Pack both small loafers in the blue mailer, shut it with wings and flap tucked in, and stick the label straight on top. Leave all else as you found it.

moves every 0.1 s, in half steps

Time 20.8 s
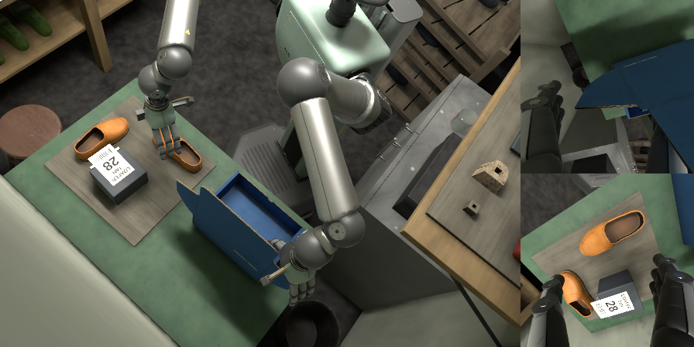C564 R473761396500600501545501411126t500425645i523574647m500574647r477574647e489669468 L558744298500600500454500589126t500576645i523426647m500426647r477426647e549656371

R501498503 L501498503
R498500503t500503500i500496500m500496500r500496500 L504490500501504498500t500496500i500504500m500504500r500504500
R492500505499498502500t500507500i500493500m500493500r500493500 L509478494500508496500t500493500i500508500m500508500r500508500e513492491
R482502505499494502500t500510500i500490500m500490500r500490500 L514458485502516489500t500490500i500510500m500510500r500510500e526478488
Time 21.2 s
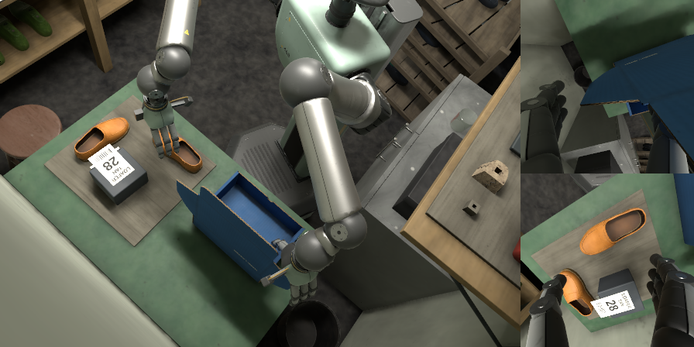C564 R472761396500600501546501411121t500429646i523568647m500568647r477568647e489669468 L559741297503600501458500591121t500571645i523432647m500432647r477432647e550655371

R473504509497492501500t500511500i500490500m500490500r500490500 L521438478505524482500t500489500i500510500m500510500r500510500e531478482
R467506510496492502500t500509499i500490499m500490499r500490499 L521428475503526476500t500491500i500510500m500510500r500510500e525488480
R464506508498492503500t500507499i500490499m500490499r500490499 L514430478502524471500t500492500i500511500m500511500r500511500e520490487
R464504508498490503500t500506500i500489500m500489500r500489500 L503434481499520468500t500494500i500511500m500511500r500511500e514492493
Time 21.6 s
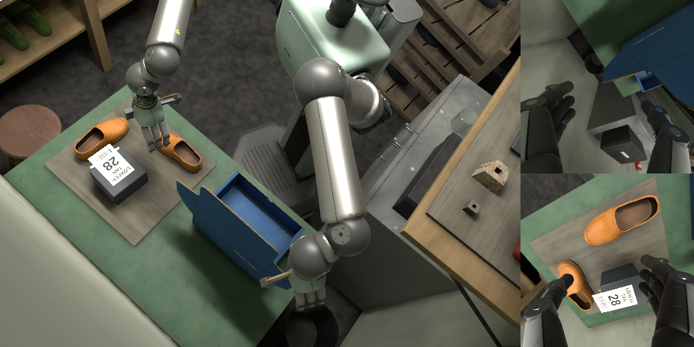C564 R464762397498600499552500415097t500440645i523555646m500555646r477555646e488670469 L563726291523597501476504597097t500560646i523445647m500445647r477445647e556651368

R466504509498490503500t500506500i500489500m500489500r500489500 L496438483498518470500t500494500i500511500m500511500r500511500
R466504509498492503500t500507500i500489500m500489500r500489500 L491442487497520467500t500493500i500511500m500511500r500511500
R466506509498492503500t500509500i500488500m500488500r500488500 L487444487496520466500t500492499i500511500m500511500r500511500
R464506508496490502500t500509500i500488500m500488500r500488500 L481450488494520468500t500491499i500511500m500511500r500511500
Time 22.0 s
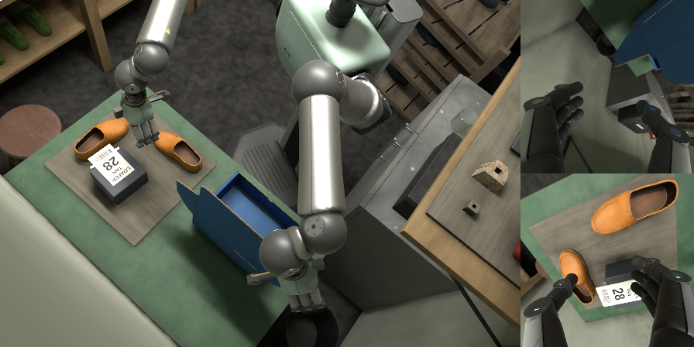C564 R456764398497600497558500418077t500447645i523542647m500542647r477542647e487671469 L561713287545589494493510599077t500553645i523458647m500458647r477458647e555652367

R464506508496490502500t500510500i500488500m500488500r500488500 L479452489493518470500t500491500i500505500m500505500r500505500
R466504509498492503500t500510500i500489500m500489500r500489500 L476454489492518469500t500490500i500505500m500505500r500505500
R466504509498492503500t500510500i500495500m500495500r500495500 L473456490490520467500t500490500
R466506509498490503500t500510500i500496500m500496500r500496500 L470458491490520467500t500495500i500501500m500501500r500501500
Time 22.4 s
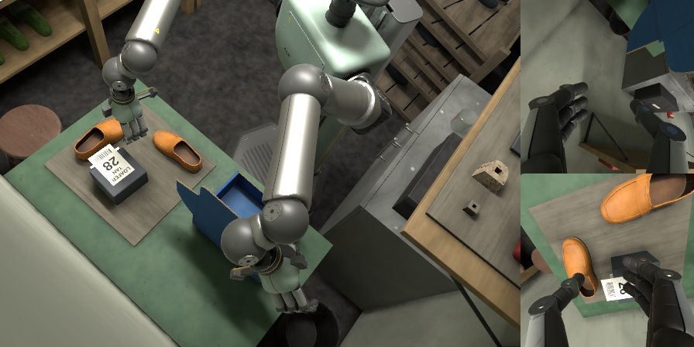C564 R448765399495600495563499423056t500458645i523531647m500531647r477531647e486673470 L556703283563575481510516598061t500542645i523463647m500463647r477463647e549657368

R464506508498490503500t500510500 L469460489489520469500t500495499i500505499m500505499r500505499
R466504509496492502500t500510500e489520498 L470462488488520471500t500499500i500501500m500501500r500501500e461540513
R467504507496492502500t500506498i500495499m500495499r500495499e488522500 L468462487488520471500t500496500e457546520
R466506509498490503500t500501499i500499500m500499500r500499500e488524497 L467462488488522471500t500493500i500502500m500502500r500502500e458552518
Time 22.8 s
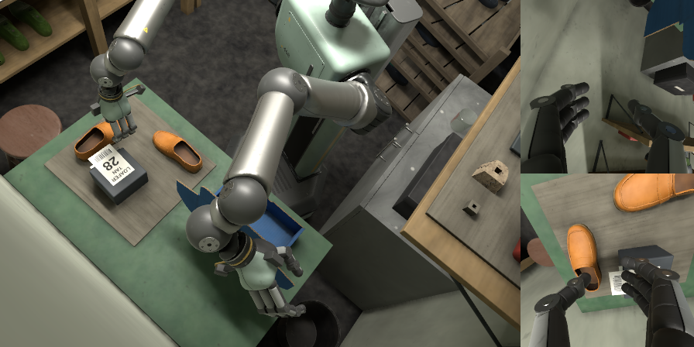C564 R440767400494600493569499427043t500467645i523528646m500528646r477528646e484676470 L549694280574557465529519594057t500539645i523465647m500465647r477465647e541665372

R466506509498490503500t500502500e490526494 L466466490487522472500t500486498i500507499m500507499r500507499e460558515
R466504509498492503500t500507499i500498500m500498500r500498500e492524495 L465468487484524473500t500499500i500499500m500499500r500499500e457566520
R466506509498492503500t500514497i500494499m500494499r500494499 L465468487484524473500e457572522
R465504506498490503500t500501500i500501500m500501500r500501500 L464468489486524474500
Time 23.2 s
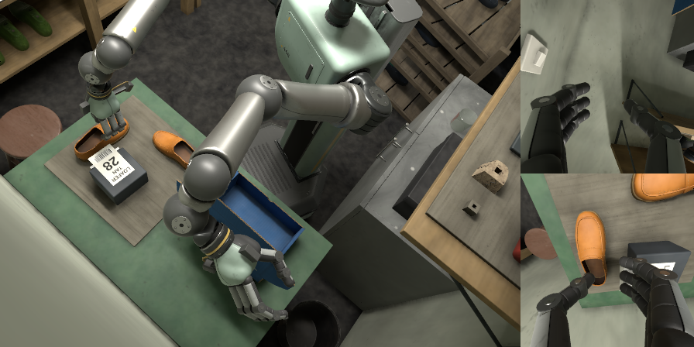C564 R432768402493599491574499432033t500474643i523525646m500525646r477525646e482680470 L540687276576537447549521585052t500535645i523466647m500466647r477466647e531679376

R467506507498490503500t500497501e494528491 L466468490486526474500i500498500m500498500r500498500
R469504508498492503500e493530493 L466470490485526476500
R466506509498492503500e495528490 L465470492485526476500
R464506508498490503500e497530482 L467468496485526476500
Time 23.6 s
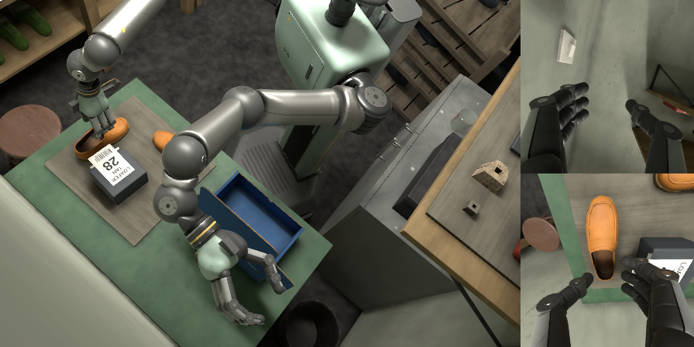C564 R424770403491599488578499438041t500470645i523528646m500528646r477528646e481685469 L532680273569517430568518571055t500537645i523465647m500465647r477465647e525697381

R467504507498490503500e497530482 L469470497485526476500e488594504
R471508508498492503500 L471472498485528476500e494598494
R475510505498494503500 L471472498485528476500e499592487
R483518504499496502500e499534483 L473470502485528479500e509586482
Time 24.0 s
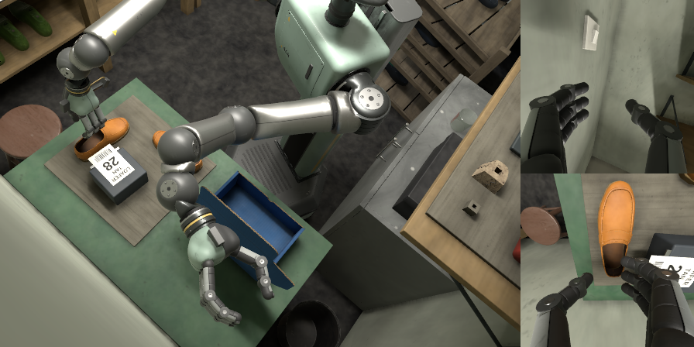C564 R417772403490599486582500443041t500470645i523528646m500528646r477528646e480689467 L524674272554498416584511554055t500537645i523464647m500464647r477464647e523717381

R491524503499496502500e497536486 L473472504485528479500e513582475
R498526503 L478478505489522481500e515564476
R502520504 L484484506493516486500e514544483
R503510502 L494488506495510492500e508524491
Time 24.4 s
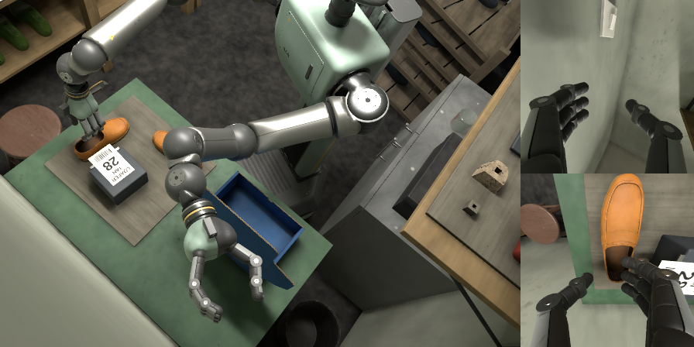C564 R416778403490599486583500444041t500470645i523528646m500528646r477528646e479694466 L519670273540486409592504540055t500537645i523464647m500464647r477464647e526732377

hold
hold
hold
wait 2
R506498506 L505498503
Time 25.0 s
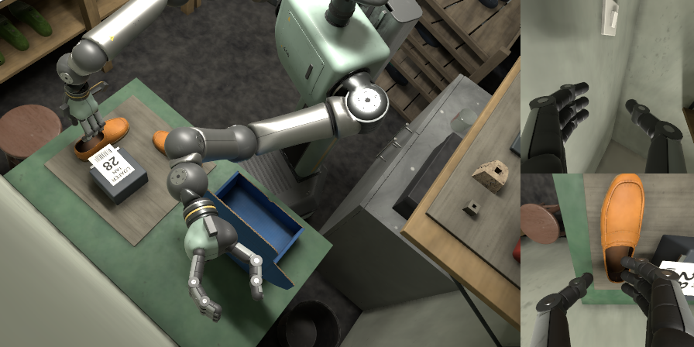C564 R416778403490598486583500444041t500470645i523528646m500528646r477528646e479694466 L519670273539485409592503539055t500537645i523464647m500464647r477464647e527733377

R507496507 L505496503
hold
hold
hold
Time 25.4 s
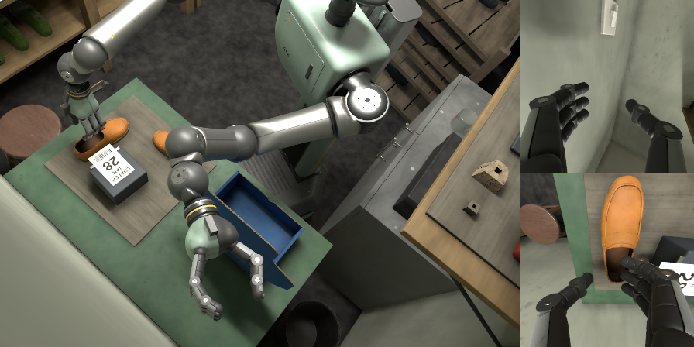C564 R416777404490598486583500444041t500470645i523528646m500528646r477528646e479693467 L519670273539485409592503539055t500537645i523464647m500464647r477464647e527733377

R503512507500502500500t500501500i500499500m500499500r500499500
R503526514500504500500t500505500i500495500m500495500r500495500 L503498502
R503538514
R503544509t500505500i500496500m500496500r500496500
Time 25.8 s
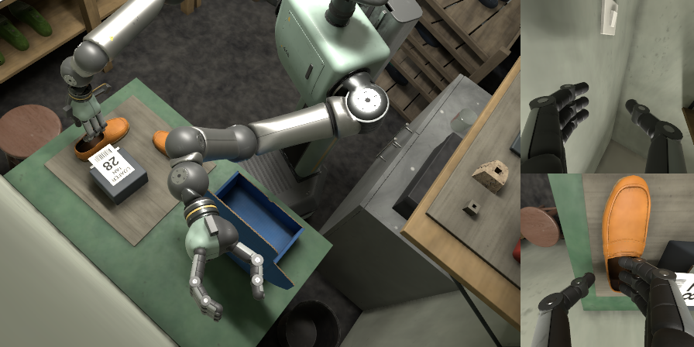C564 R416784406490598486582500442033t500473645i523524646m500524646r477524646e477696469 L519670273539485409592503539055t500537645i523464647m500464647r477464647e527733377

R503540507t500505500i500496500m500496500r500496500
R504534505t500505500i500496500m500496500r500496500
R503518502t500505500i500496500m500496500r500496500
R503504502t500505500i500496500m500496500r500496500
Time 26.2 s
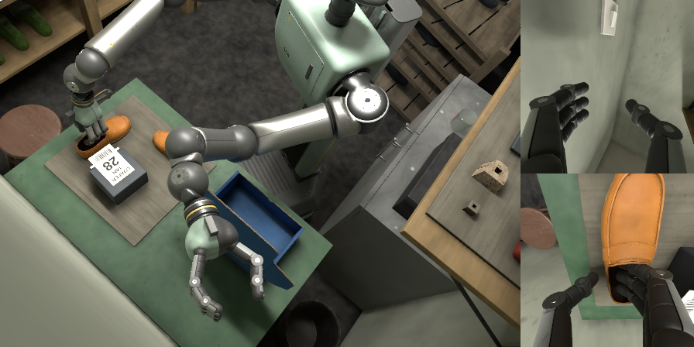C564 R416790406490599486582500442024t500478645i523520646m500520646r477520646e476700469 L519670273539485409592503539055t500537645i523464647m500464647r477464647e527733377

Rt500504500i500496500m500496500r500496500
Rt500504500i500496500m500496500r500496500
Rt500504500i500496500m500496500r500496500
Rt500504500i500496500m500496500r500496500
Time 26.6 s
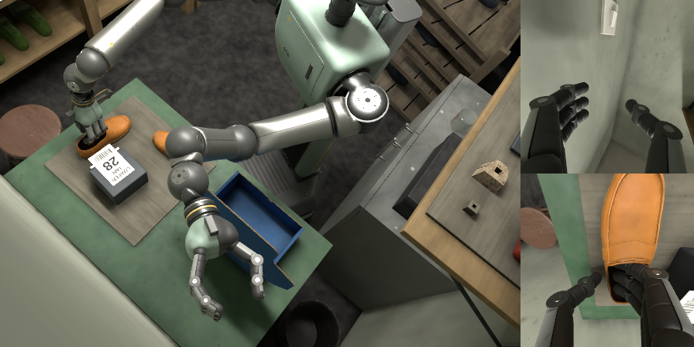C564 R416790406490599486582500442015t500483645i523516646m500516646r477516646e476700469 L519670273539485409592503539055t500537645i523464647m500464647r477464647e527733377

Rt500504500i500496500m500496500r500496500
Rt500504500i500496500m500496500r500496500
Rt500504500i500496500m500496500r500495500
Rt500504500i500496500m500496500r500501500
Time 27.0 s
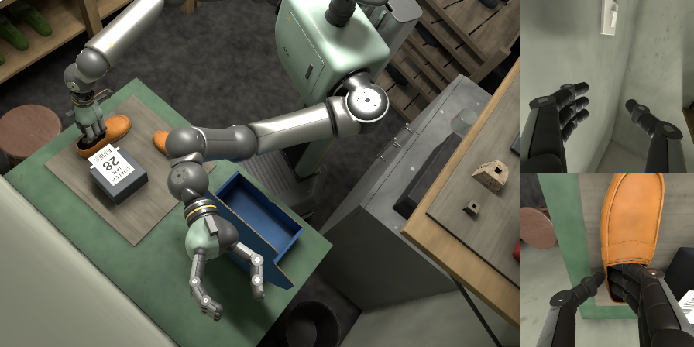C564 R416790406490598486582500442006t500487645i523512646m500511646r477512647e476700469 L519670273539485409592503539055t500537645i523464647m500464647r477464647e527733377

Rt500504500i500496500m500495500
Rt500504500i500495500m500495500
Rt500499500i500495500m500500499r500501500
Rt500501500i500499500m500499500r500499500
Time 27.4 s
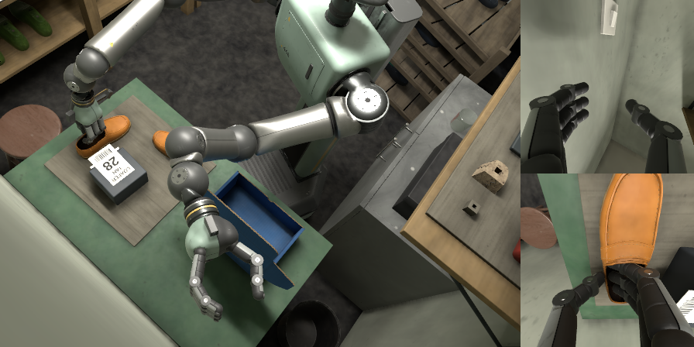C564 R416790406490598486582500442004t500488645i523508647m500510647r477514647e476700469 L519670273539485409592503539055t500537645i523464647m500464647r477464647e527733377

Rt500510496i500496498m500494498r500495499
Rt500519490i500492496m500489496r500490496
Rt500524486i500488494m500486494r500487495
Rm500486493r500489495
R503498502i500488494m500485493
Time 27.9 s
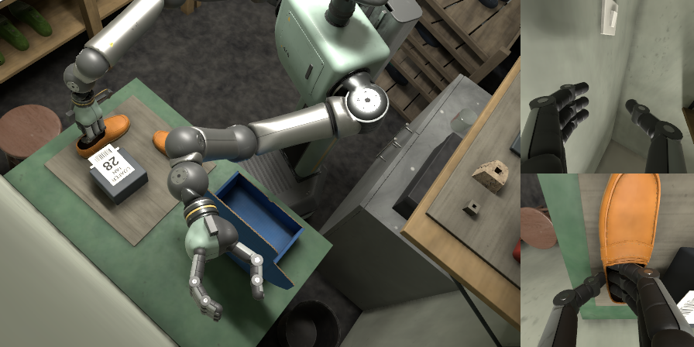C564 R416790406490599486582500442000t500491644i523507646m500509646r477511646e476700469 L519670273539485409592503539055t500537645i523464647m500464647r477464647e527733377

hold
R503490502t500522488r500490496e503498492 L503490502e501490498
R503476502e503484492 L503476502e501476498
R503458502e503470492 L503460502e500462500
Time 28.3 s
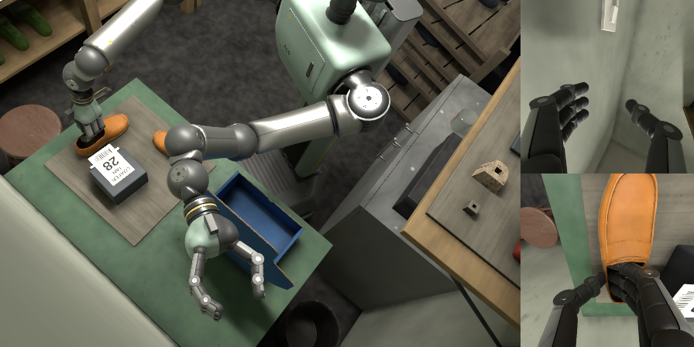C564 R416786406490598486582500442000t500492644i523507646m500509647r477511646e476697469 L519666273539485409592503539055t500537645i523464647m500464647r477464647e527731377

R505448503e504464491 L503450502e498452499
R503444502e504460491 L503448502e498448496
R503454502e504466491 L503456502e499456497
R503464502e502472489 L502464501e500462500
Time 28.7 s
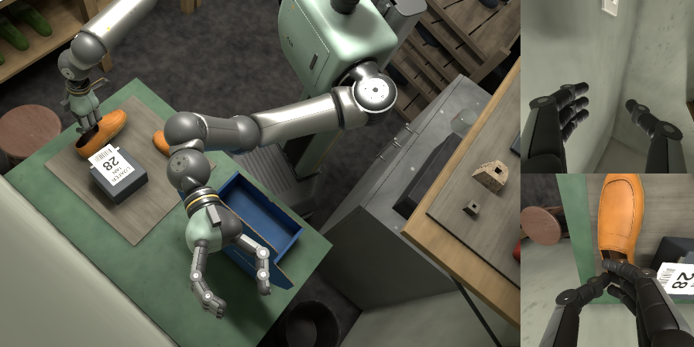C564 R416776406490598486582500442000t500498641i523499642m500509647r477503643e476687470 L519656273539485409592503539055t500537645i523464647m500464647r477464647e526721376

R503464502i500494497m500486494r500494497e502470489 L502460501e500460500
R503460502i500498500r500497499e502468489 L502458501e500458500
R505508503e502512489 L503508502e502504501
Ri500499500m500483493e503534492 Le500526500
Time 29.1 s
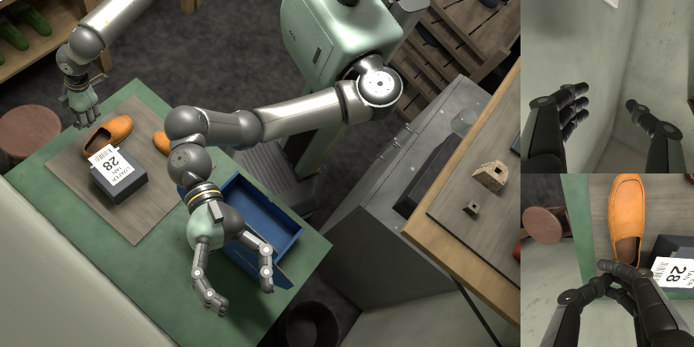C564 R417774406490599486582500442000t500500641i523496641m500510647r477500641e476682469 L520654273539486409592503539055t500537645i523464647m500464647r477464647e527716377

Rt500515491
Ri500499500
Rm500482493
Rt500512491m500484493
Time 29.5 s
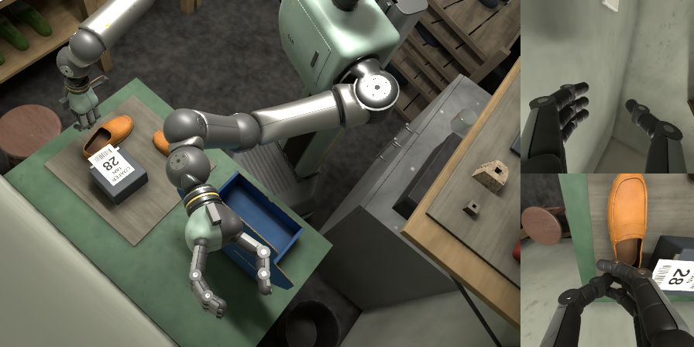C564 R416774406490598486582500442000t500500641i523495641m500511647r477499641e476684470 L519654273539485409592503539055t500537645i523464647m500464647r477464647e526718376

R503500502t500501497i500509503m500493497r500508503
R503502499500498500500t500481502i500521505m500509499r500519505
R505504496500496500500t500471504i500526505m500518500r500522505 L502500501
R508504495500496500500r500519503
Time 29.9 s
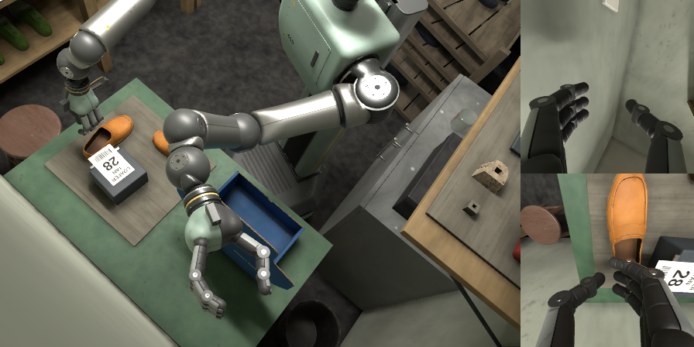C564 R417775405490599486583500444020t500483643i523515646m500521647r477517646e477685469 L519654273539485409592503539055t500537645i523464647m500464647r477464647e526718376

R508502495500494500500t500480502i500518501m500514500r500515501
R508502495500494500500i500511500
R508504495499496502500t500494500m500503500
R508504495499496502500t500498500
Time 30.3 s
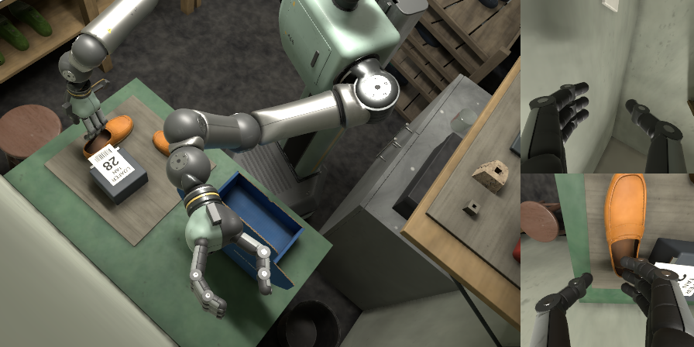C564 R418776403490598485585500447044t500469645i523528646m500530647r477528647e477686468 L519654273539485409592503539055t500537645i523464647m500464647r477464647e526718376

R507502497500494500500m500499500
R507502497500494500500t500501500
R507502497
R506502499500498500500
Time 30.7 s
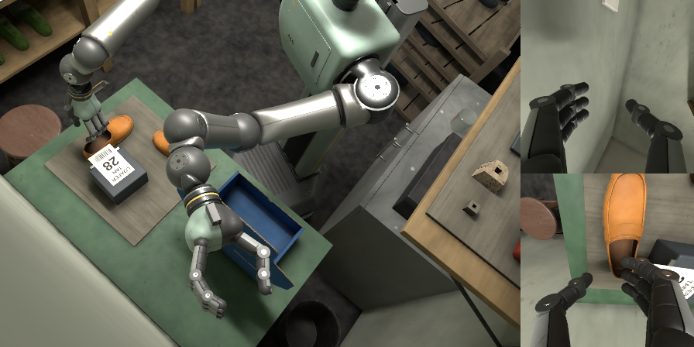C564 R419777402491598485587500450043t500469645i523529646m500530647r477529647e477686467 L519654273539485409592503539055t500537645i523464647m500464647r477464647e526718376

hold
hold
Rm500499500
R507508507500498500500t500503500i500496500m500496500r500496500
R512518510500496500500t500504500i500495500m500494500r500495500
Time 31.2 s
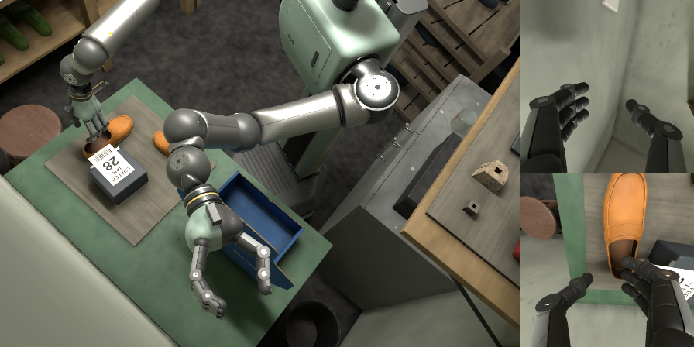C564 R419778402491598485587500451041t500470645i523528646m500528647r477528647e477686467 L519654273539485409592503539055t500537645i523464647m500464647r477464647e526718376

R515528514500494500500t500504500m500494500r500495500
R515534514t500504500i500495500m500494500r500495500
R511538509500498500500t500504500i500495500m500494500r500495500
R506538506500498500500t500504500i500495500m500494500r500495500
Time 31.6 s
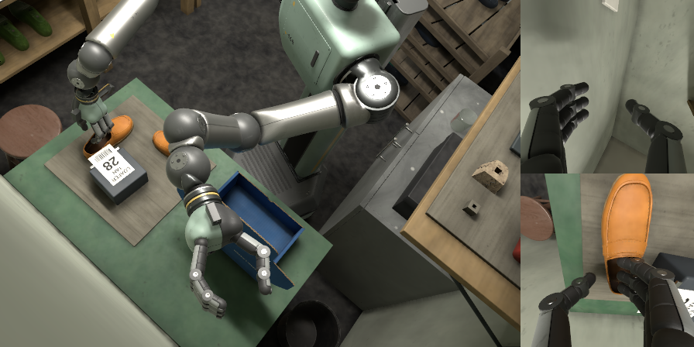C564 R421785405492599485589500454029t500474645i523522646m500521647r477522647e475689471 L519654273539485409592503539055t500537645i523464647m500464647r477464647e526718376

R503532502t500504500i500495500m500494499r500495500
R503528502t500504500i500496500m500494499r500495500
R502516504t500504500i500496500m500495500r500495500
Rt500504500i500495500m500496500r500495500
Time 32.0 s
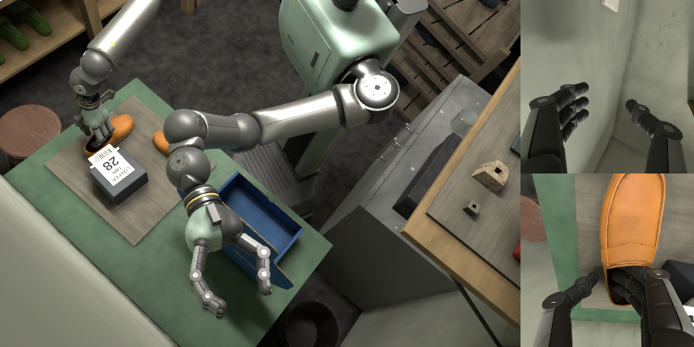C564 R421791404492599485589500454018t500478644i523517646m500515646r477516647e475693470 L519654273539485409592503539055t500537645i523464647m500464647r477464647e526718376

Rt500504500m500496500r500495500
Rt500504500i500495500m500495500r500495500
Rt500504500i500495500r500495500
Rt500504500i500495500m500495500r500495500
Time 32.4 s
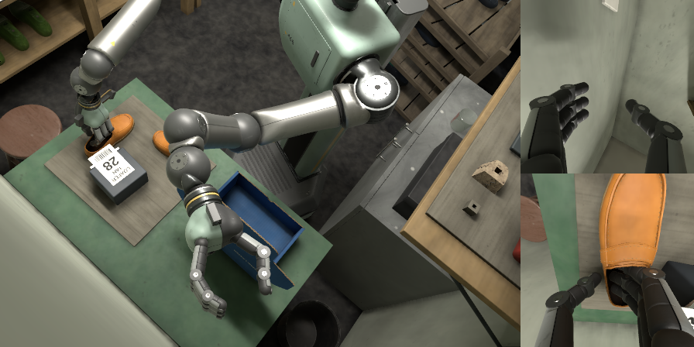C564 R421791405492599485589500454009t500483644i523513647m500510647r477511647e475693470 L519654273539485409592503539055t500537645i523464647m500464647r477464647e526718376

Rt500504500i500495500m500495500r500495500
Rt500504501i500495500m500495500r500494500
Rt500504501i500494500
Rt500503499i500498499m500497499r500497499
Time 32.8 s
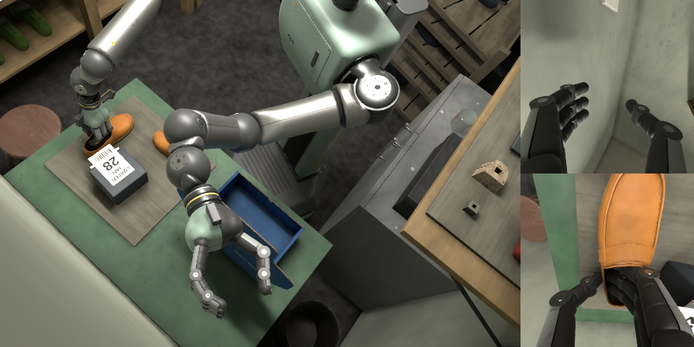C564 R421791405492599485589500454003t500485646i523508647m500506647r477507648e475693470 L519654273539485409592503539055t500537645i523464647m500464647r477464647e526718376

Rt500513494i500495497m500493496r500493496
Rt500521489i500492496m500488494r500488494
Rt500517491i500495497m500490495r500490495
Rt500517492i500494498m500489496r500489496
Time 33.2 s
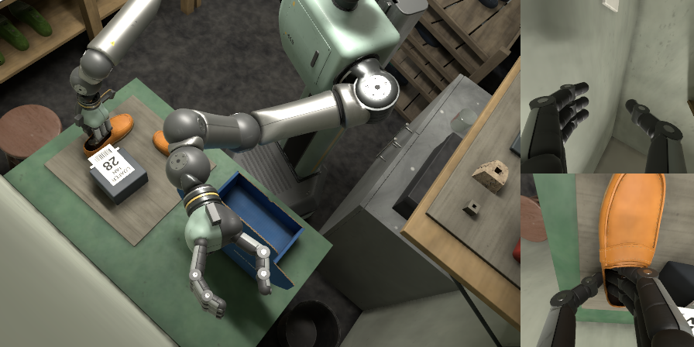C564 R421791405492599485589500454001t500487644i523506646m500506647r477506647e475693470 L519654273539485409592503539055t500537645i523464647m500464647r477464647e526718376

R503490502r500489495 L503498502498502499500
R503480502m500489495 L503498502496506495500e511526490
R503466502 L502500504490514489500e521552478
R504450500 L501500506486520484500
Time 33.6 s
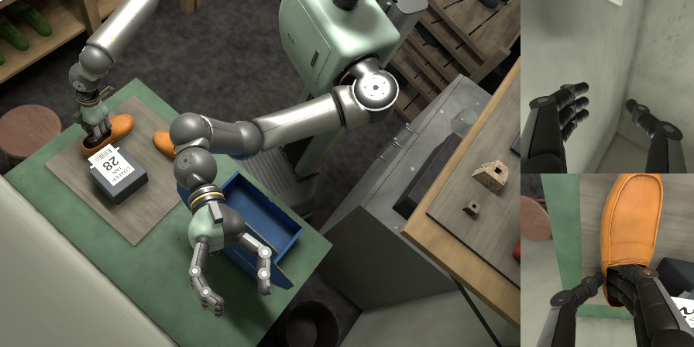C564 R421786405492599485589500454000t500487644i523507647m500506647r477505646e475691471 L519654273531479407595500532055t500537645i523464647m500464647r477464647e529724374

R504436500t500517491i500492496m500488494 L498498511484524480500
R504432500t500520490i500490496m500487494r500489495 L494496517485526476500
R509436501498498499500t500522488i500489495m500486493r500488494 L488496526484524473500
R517442499500496500500t500523488m500485493r500487494 L487498527485522471500
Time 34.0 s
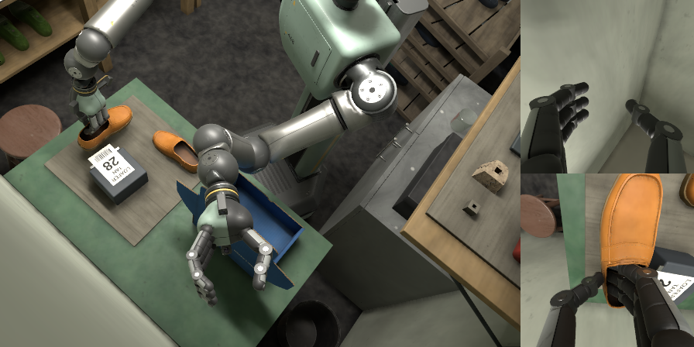C564 R422773405492598484589500455000t500488644i523506647m500506647r477505646e475683473 L516654277509465407598484515055t500537645i523464647m500464647r477464647e536740373

R528448497500494500500 L483498530488522471500
R540452490501492498500 L482500531488520471500
R548458488501490498500 L480502535489518469500
R557462485500488500500 L479504536490518467500
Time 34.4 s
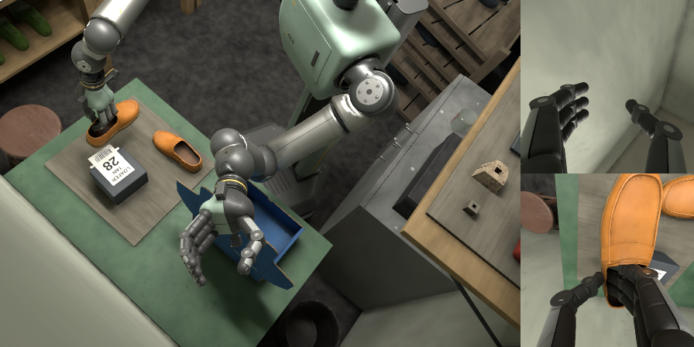C564 R431763402493598484592500461000t500488644i523506647m500506647r477505646e476675476 L510654284486458410593462503055t500537645i523464647m500464647r477464647e544751371

R562468485500486500500 L478504538490518467500
R562472485500484500500 L480506539490516467500e544528462
R565478484501484498500 L478508541491514466500e564520420
R567482481501484498500e509480497 L478510541491512466500e576502392
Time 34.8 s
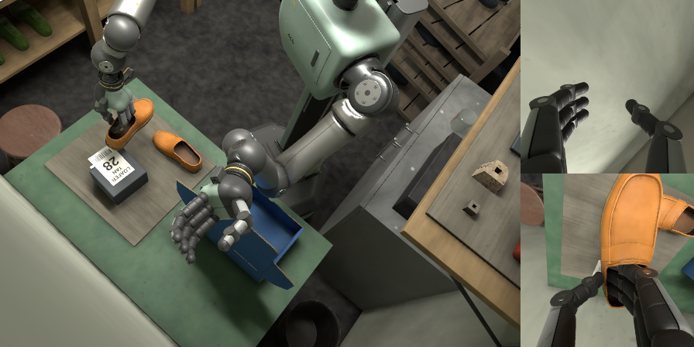C564 R444758398495598483596500472000t500488644i523506647m500506647r477505646e477670478 L505656292465459416580440496055t500537645i523464647m500464647r477464647e554757362

R568488482500484500500 L481512540491512466500e582482384
R568488482500484500500 L484512544492512464500e583458378
R568488482501484498500 L483512549492510464500e583428375
R568488482501484498500 L483514549492510464500e578398382
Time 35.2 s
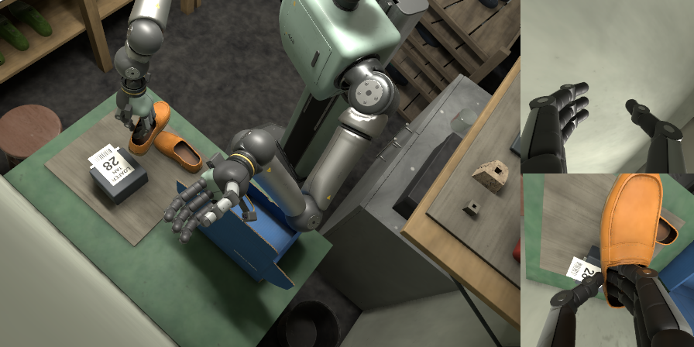C564 R459756394497599483599500484000t500488644i523506647m500506647r477505646e479666478 L499660302448465422561421495055t500537645i523464647m500464647r477464647e573747336

R562492485498486499500 L484514547491508466500e569378397
R555494488498488499500 L488512545492506469500e553368418
R550496489500488500500 L490514541492506471500e540376442
R555502488500486500500i500488494m500484492 L489518547491508470500e532404466
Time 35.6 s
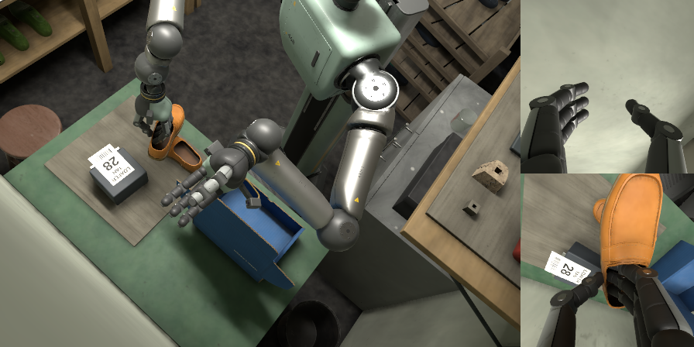C564 R471755391498598482600501494000t500488644i523506647m500506647r477505646e480664476 L496663310437473427541409498055t500537645i523464647m500464647r477464647e585720318

R562506485501486498500 L484524561487512468500e526426478
R565512484501486498500 L481536574484516478500e515476491
R563516483500484500500 L482546579482518495500e508526503
R551514487498486499500 L486550570484522511500e525560506
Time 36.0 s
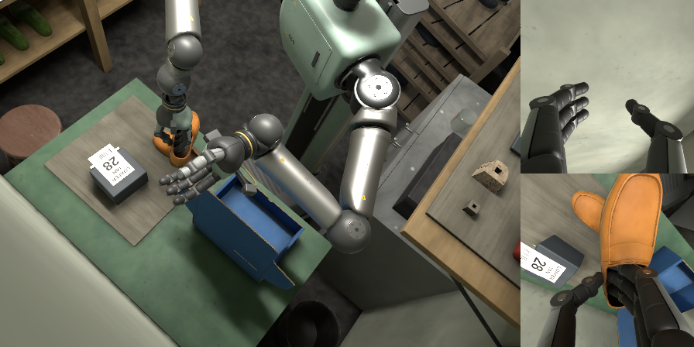C564 R485758387501598483600500506000t500488644i523506646m500506647r477505646e482665472 L492672324427472438531405506055t500537645i523464647m500464647r477464647e589714315

R535508494498492499500 L492544550488522523500e546568506
R520502499 L500534533490518522500e546548503
R509500501 L504520519494512517500
L504508512
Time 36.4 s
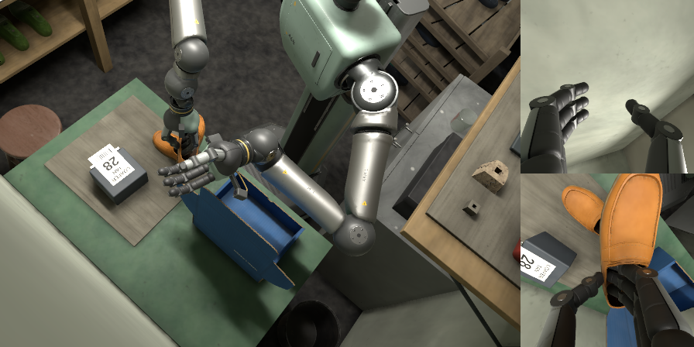C564 R489759386501598482600500508000t500488644i523506646m500506647r477505646e482665471 L492678330425458448545411507055t500537645i523464647m500464647r477464647e596724317

L500502507499504502500
L500500504500502500500
L503498502
hold
hold
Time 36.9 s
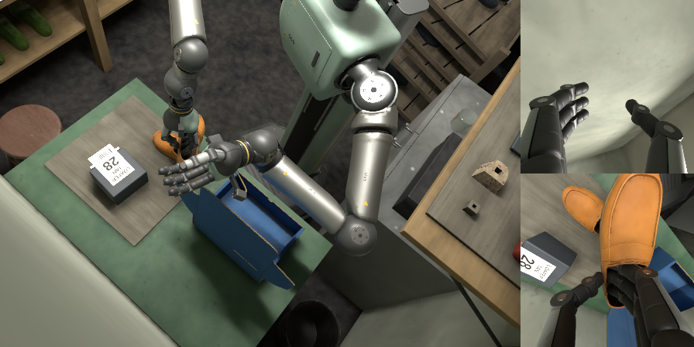C564 R489759386501598482600500508000t500488644i523506646m500506647r477505646e482666471 L492679330425458449545411506055t500537645i523464647m500464647r477464647e597724316

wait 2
R498498503 L500496504
Rr500488495
L501498506
hold
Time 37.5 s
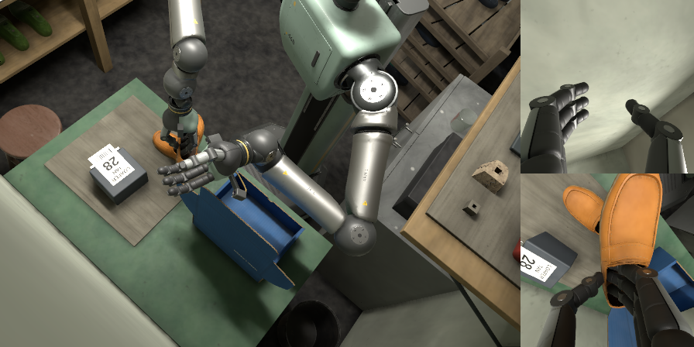C564 R488759386501598482600500508000t500488644i523506646m500506647r477505647e482666471 L492679330425458449545411506055t500537645i523464647m500464647r477464647e597724316

hold
B500499502
B499497508
B498493518
